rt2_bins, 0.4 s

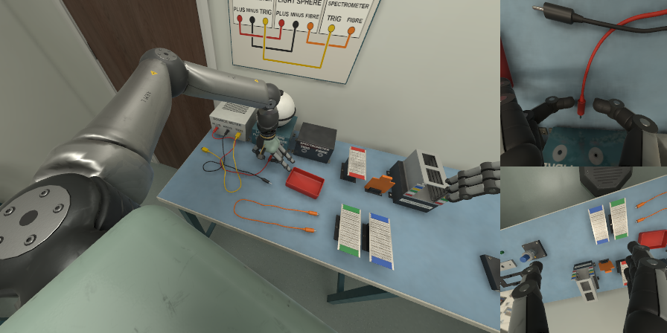R 496 -260 1170, 0 0 -100, 0 100 0, 126, tips 0 -75 145, 23 74 147, 0 74 147, -23 74 147. L 601 264 863, 7 -5 -100, -13 99 -6, 25, tips 0 22 128, 23 -103 129, 0 -20 131, -23 -103 129. Base. Head 33 51. Camera 119 42 1474, 52 34 -78, 55 -84 0

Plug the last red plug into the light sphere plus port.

0 128 128 128 128 128 128 0 128 128 128 128 128 128 128 128 128 128 128 128 128 128 121 128 128 128 205 128 128 128 128 128 128 128 128 128 128 128 128 128 128 128 128 128
